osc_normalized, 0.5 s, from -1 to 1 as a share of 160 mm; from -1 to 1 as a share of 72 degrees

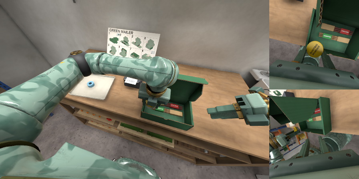R 403 -224 972, 0 71 -70, 2 -70 -71, 30. L 399 14 932, 12 1 -99, 1 -100 -1, 50. Base. Head 17 50. Camera 169 22 1298, 61 19 -77, 29 -96 0

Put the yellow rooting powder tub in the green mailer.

[0.000, 0.000, 0.000, 0.000, 0.000, 0.000, 0.46, 0.061, -0.691, -0.202, -0.002, -0.073, -0.005, 0.24, 0.000, 0.000, 0.000, 0.000, 0.000]
